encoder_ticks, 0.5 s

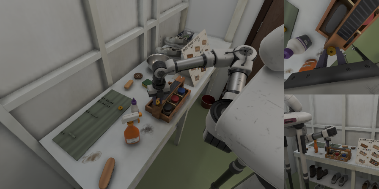R joints 76 108 -88 130 -75 80 83, 598 -63 139, 0 0 -100, -51 -86 0, 27. Torso joints 684. Base. Camera 205 398 795, 53 -47 -70, -68 -73 -3
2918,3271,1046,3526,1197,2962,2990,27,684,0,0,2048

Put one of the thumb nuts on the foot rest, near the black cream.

2919,3303,1032,3524,1210,2935,3678,0,683,0,0,2048
